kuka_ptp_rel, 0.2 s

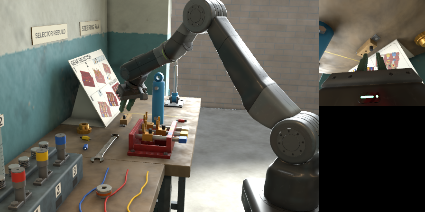R joints 37 53 63 -12 35 22, 594 -508 71, 32 -39 -87, 77 64 0, 24. Torso joints 398. Base. Camera 389 910 477, 4 -96 -27, -100 -5 3

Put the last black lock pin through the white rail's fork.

PTP_REL {A1 0.05, A2 1.12, A3 -0.05, A4 -0.29, A5 -1.06, A6 0.32}
